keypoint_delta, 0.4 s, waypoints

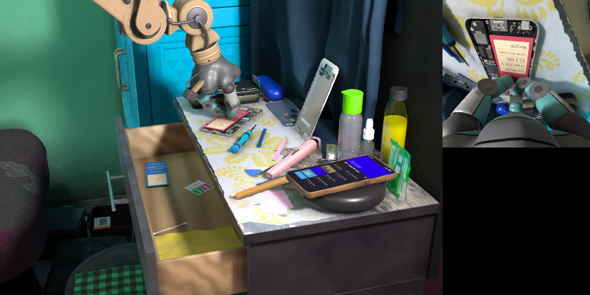R -1 450 1168, 29 95 10, -51 6 86, 8, tips 0 -17 120, 9 5 118, -14 8 122. Camera 1224, -1 42 91, 100 3 0

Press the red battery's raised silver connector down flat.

R513501495502506486468501538t500497500i534520510m497502499
